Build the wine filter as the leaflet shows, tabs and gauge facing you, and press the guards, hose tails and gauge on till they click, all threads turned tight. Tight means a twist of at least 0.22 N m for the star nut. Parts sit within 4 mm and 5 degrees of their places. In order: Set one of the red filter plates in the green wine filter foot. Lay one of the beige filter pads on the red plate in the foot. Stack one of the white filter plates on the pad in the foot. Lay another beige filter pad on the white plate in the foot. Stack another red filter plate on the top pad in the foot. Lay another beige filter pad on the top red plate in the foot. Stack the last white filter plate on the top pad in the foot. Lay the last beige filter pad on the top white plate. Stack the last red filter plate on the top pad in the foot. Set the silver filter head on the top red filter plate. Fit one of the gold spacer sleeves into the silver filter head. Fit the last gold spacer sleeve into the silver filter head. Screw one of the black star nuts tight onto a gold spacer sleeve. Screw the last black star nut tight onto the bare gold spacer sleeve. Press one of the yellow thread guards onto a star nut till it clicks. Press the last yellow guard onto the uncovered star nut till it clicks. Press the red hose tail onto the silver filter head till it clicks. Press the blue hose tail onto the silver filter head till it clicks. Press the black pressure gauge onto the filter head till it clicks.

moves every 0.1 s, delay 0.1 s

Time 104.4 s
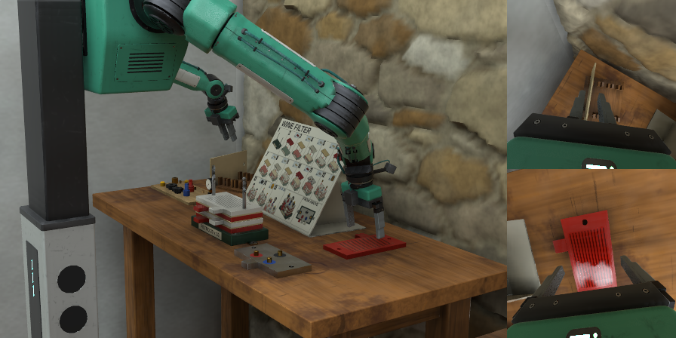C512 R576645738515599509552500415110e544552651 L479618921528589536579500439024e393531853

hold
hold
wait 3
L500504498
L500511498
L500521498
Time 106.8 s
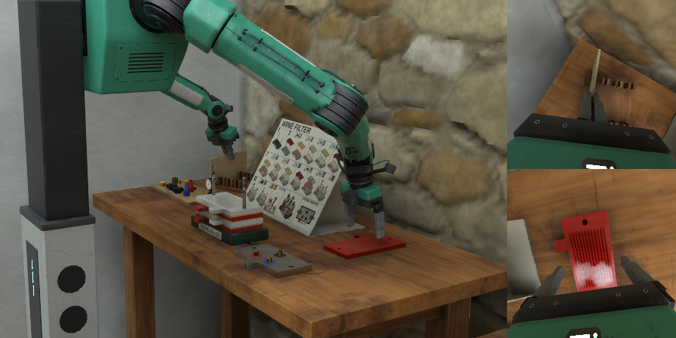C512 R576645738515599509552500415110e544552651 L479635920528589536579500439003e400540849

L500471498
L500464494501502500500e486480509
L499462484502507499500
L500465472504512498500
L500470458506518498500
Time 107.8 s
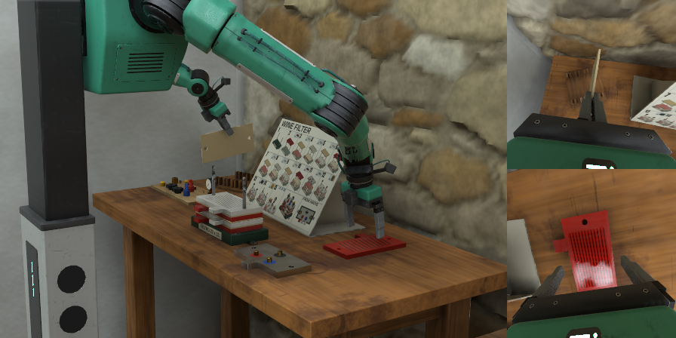C512 R576645738515599509552500415110e544553651 L480607892548581534546510412003e371522853

L500478443513523496500
L500479443514522496500
L500483443515521495500
L501489442516521495500
L500496441518521495500
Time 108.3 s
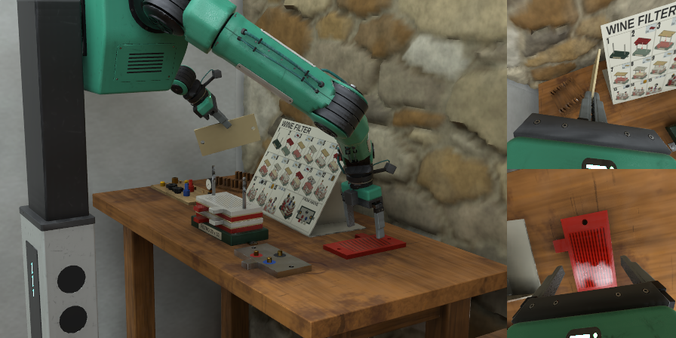C512 R576645738515599509552500415110e544553651 L480596862567568529509531405003e359517850

L501501440519520494500e499512497
L500503439519519493500
L500502440520519493500
L499503440521518493500
L499503439522517493500
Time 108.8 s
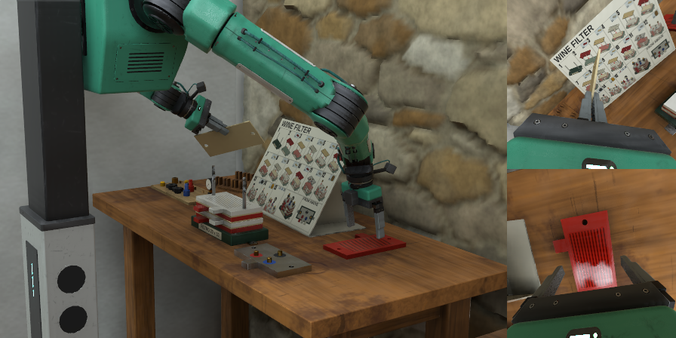C512 R576645738515599509552500415110e544552651 L480596830583551522482562424003e357524848

L499503439522516492500
L499502440523514491500
L499502440523513491500e512536487
L499503439523512491500e514537486
L499504440521510492500
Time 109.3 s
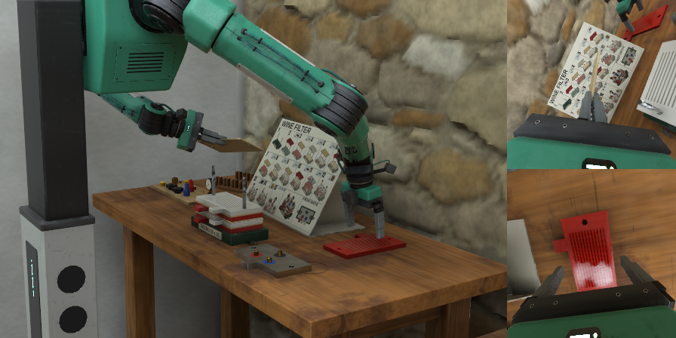C512 R576644738515599509552500415110e544552651 L479598798594530514477590462003e361542842

L498504441517508494500
L497505445510505496500
L497507453504503498500
L498511468
L499514482e508514490
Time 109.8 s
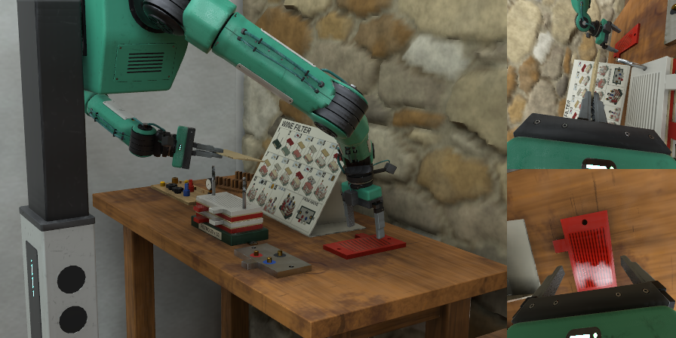C512 R576645737515599509552500415110e544553651 L479600769598517508484598489003e366561831

L500515493e507508495
L500515499e504505497
L499512500e502504497
L498507499501500500500e502502498
hold
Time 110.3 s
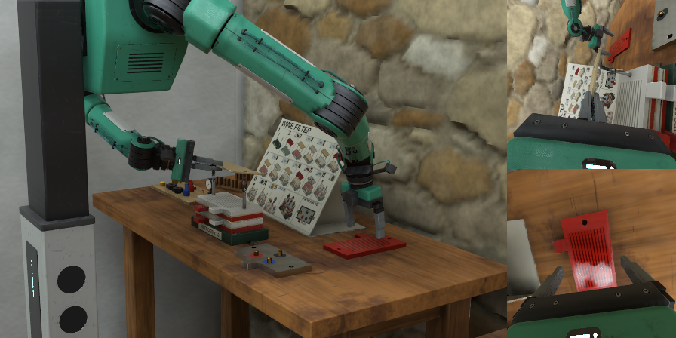C512 R576645738515599509552500415110e544553651 L479608764598517507484598489003e369566827

L499500500
hold
hold
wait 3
L499500500
hold
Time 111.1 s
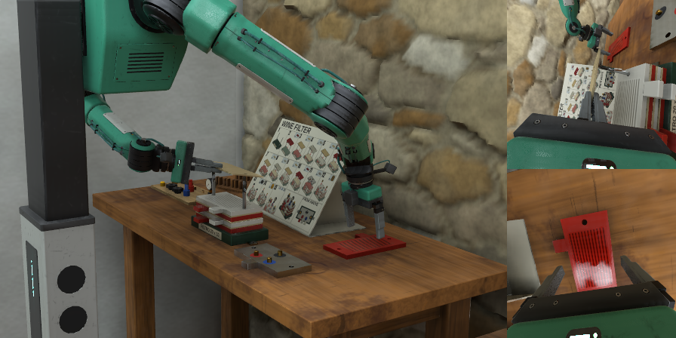C512 R576645737515599509552500415110e544552651 L478609764598517508483598489003e369566827

hold
hold
L499502499
L499505499
L497504498
L495502497
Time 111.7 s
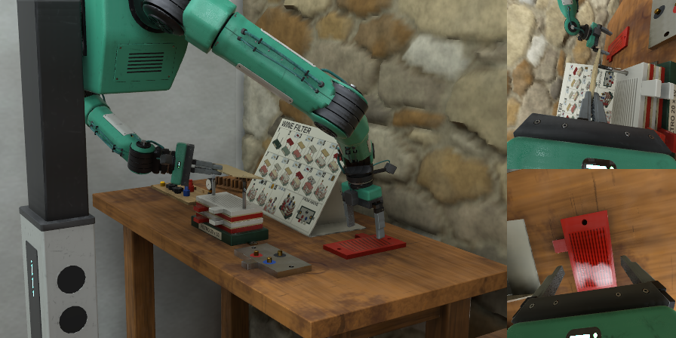C512 R576645737515599509552500415110e544552651 L478610764598517508484598489003e369566826

L496502497
L498503498
L499504499
L500503500
hold
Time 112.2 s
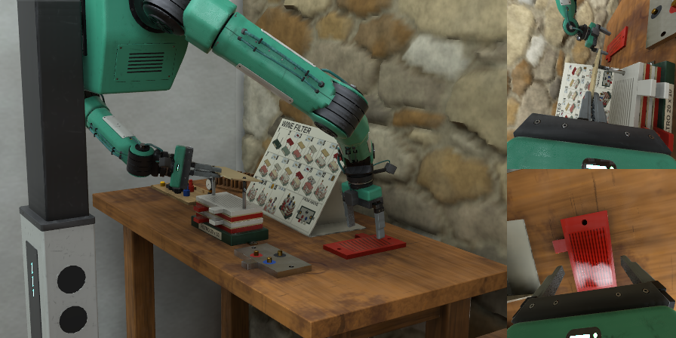C512 R576645737515599509552500415110e544552651 L478612764598517508484598489003e369567826

hold
hold
L500506500
L501513501
L501517500
L500518500
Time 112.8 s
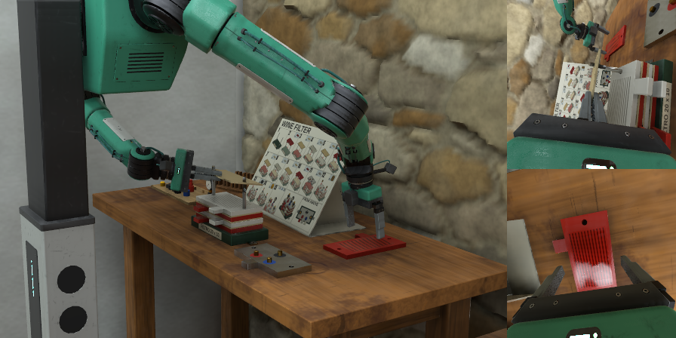C512 R576645737515599509552500415110e544552651 L478615764598517508483598490003e369568825

L500515500
L500510500
hold
hold
L501499500
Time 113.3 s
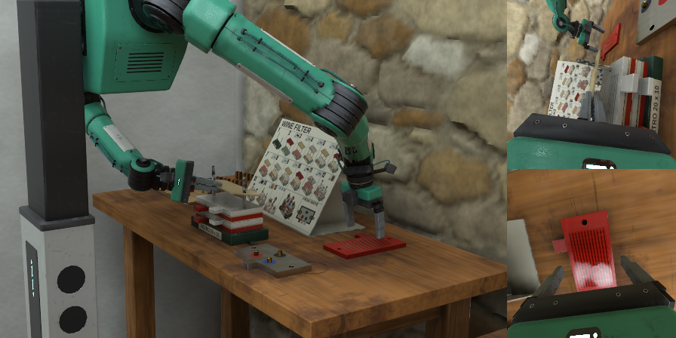C512 R576645737515599509552500415110e544552651 L478622764598517508484598490003e370570823

hold
R499500499 L501500500
R499503500 L500503500
R499507500500500499500 L500506500500499499500
R499513500 L500509499
R499517499500500499500 L499510499501500499500
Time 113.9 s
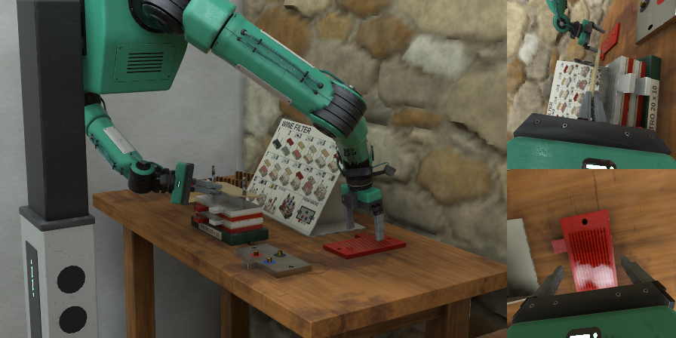C512 R576647738515598509552500415110e544553652 L478624764598517508484598489003e370571822

R499516499 L499509500e506503499
R499513500 L499508499
R499508499 L499506499
R499504499 L499504499
L499501499500499500500
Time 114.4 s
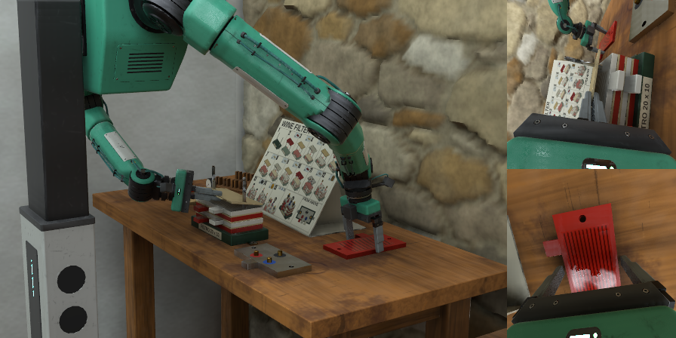C512 R576654738516598509552499415110e542557654 L478629764598516508485598490003e372572821

R499500500
hold
R499499499500500500480 L499500500500500500510
L499500500500500500507
hold
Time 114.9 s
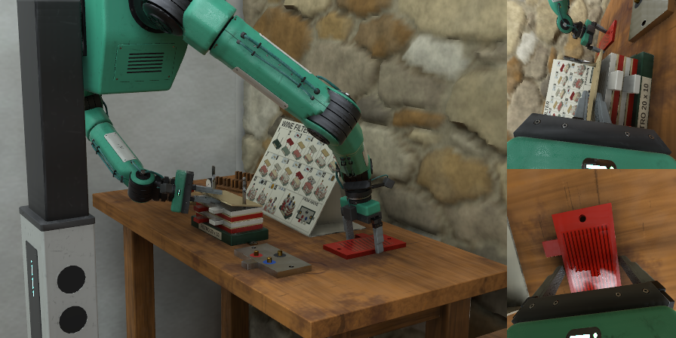C512 R576655738516598509552499415100e541557655 L478629764598516509485598490013e372573821

hold
L499499499
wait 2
R499493500 L495499499
R499484500 L490497499
R497470501500498500500 L484491498
R492458502500496500500 L481484498
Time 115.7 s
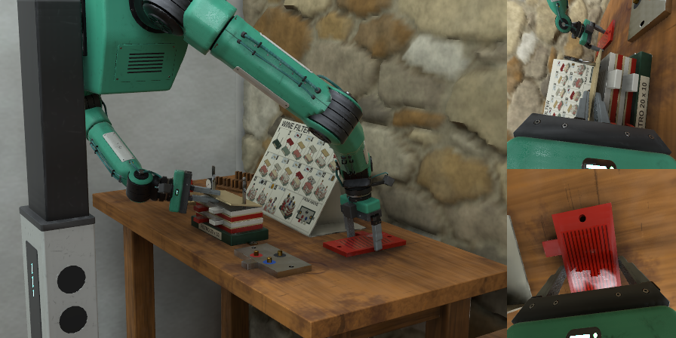C512 R576652738516598509552499415099e542556653 L476629764598516509485598490010e371572821

R487450504499494501500 L484474504496499501500
R484447505499492501500 L489465513491498503525
R483445506499490501500e514476494 L493464526483496506500
R482444507499490501500 L494467537476494509500
R482444507498490502500 L494473545471492511500e487449533
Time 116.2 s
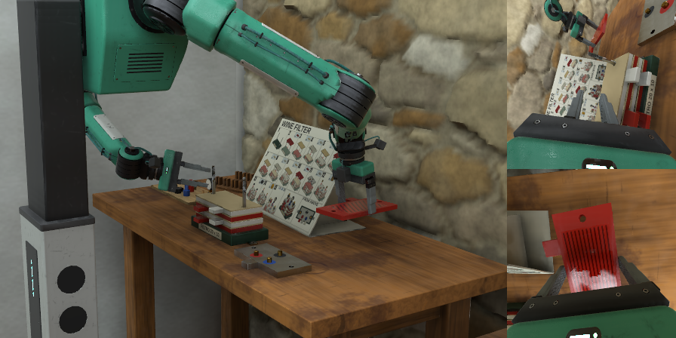C512 R569627740514599510562499422099e549545647 L469615770597523509480595476035e362561829

R481446507498490502500 L493480549469489512500e488446531
R479449507499488501500 L492490552468486513500
R474456508499486502500 L491501553467484513500
R464469512499481503500 L491509553468482513500
R454482517499476503500 L491514554470480514500
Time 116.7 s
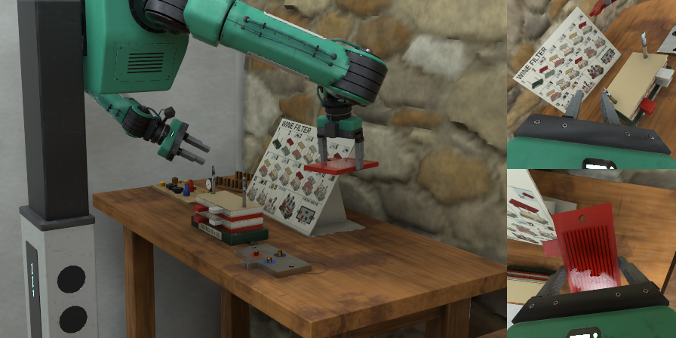C512 R558600744509599509578499437099e554534647 L466607797587549508473559424035e355534843

R448493519499472503500 L490517555471478515500
R447498519499471503500 L490517554472477515500
R448502518500472504500 L490515551475476513500
R451503517501473504500 L490514548478476513500
R451505516502474503500 L490515547479474514500
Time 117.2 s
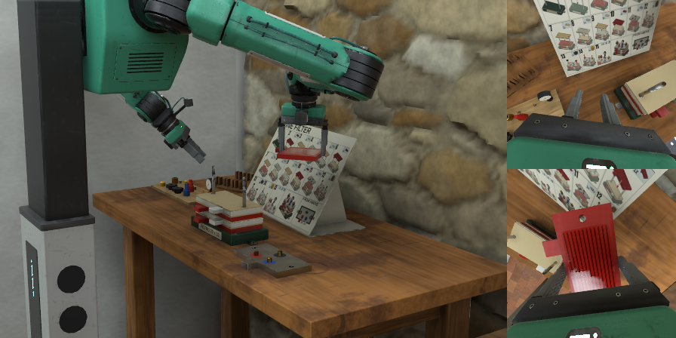C512 R531596755499600509598503482099e553535659 L461616826567574506502506400035e353520847

R449505517503473503500 L490514549479472514500
R448505518503472504500 L490515549480471515500e516495508
R447505518503472504500 L489515551482469515500
R447505518503476503500 L490514552484467516500
R449506517503481502500 L489515551486466516500
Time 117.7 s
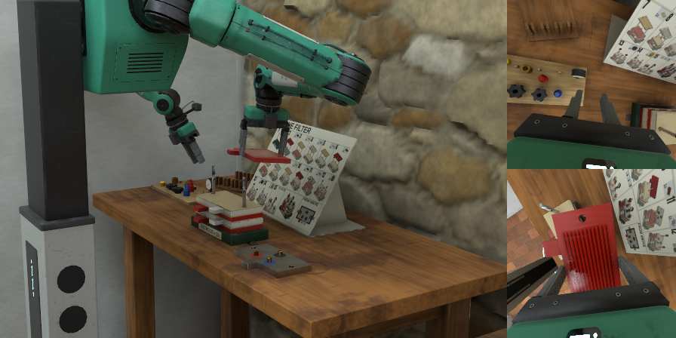C512 R504600765487599509594509534099e549540675 L456625854542591505554479418035e360516850

R458507514503488502500 L489514551488466516500
R470510509502494501500 L488513552490465516500
R483512504 L490513549493467516500
R494513501 L491515543496470514500e539518503
R499512499 L494517531498478511500
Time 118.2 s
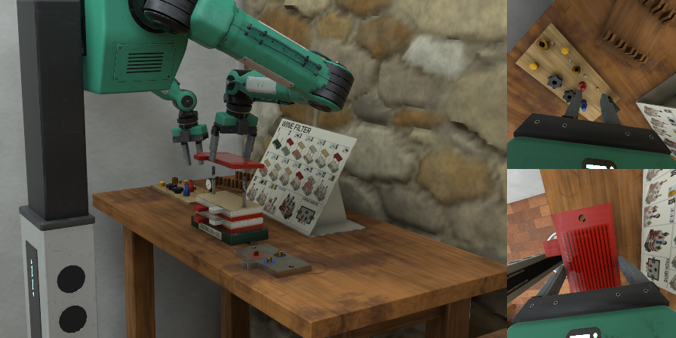C512 R485606772483598509585509552099e542545688 L450633883511599501595489472035e373524853

R500508498 L496519518499487507500
R499503498 L497518507500494503500
R500499498500500500500 L498512501
L499506499
R500498499 L499501499501500500500
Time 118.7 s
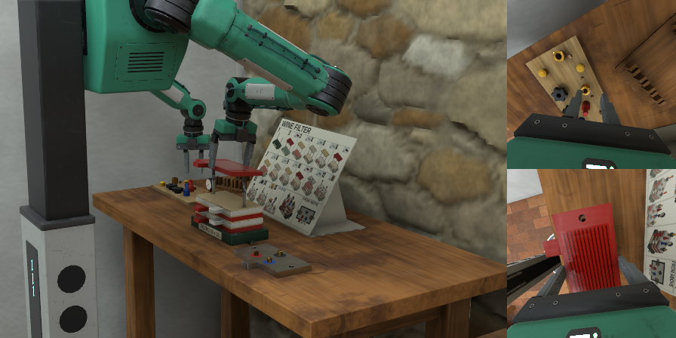C512 R485610772483598509585510552099e541547688 L448643893500600499600500495035e385531852

R500499499
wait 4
L500498498
hold
L500498498
hold
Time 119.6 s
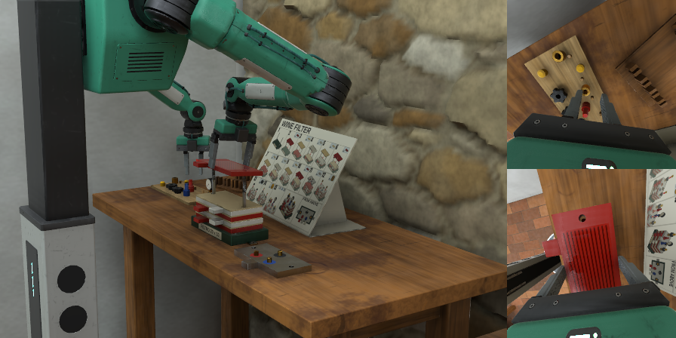C512 R485610772483598509585510552099e541547688 L448643893500600500600500495035e385532852

hold
R499500498
R499502498
R500503498
R500504498
R500504498
R499503499
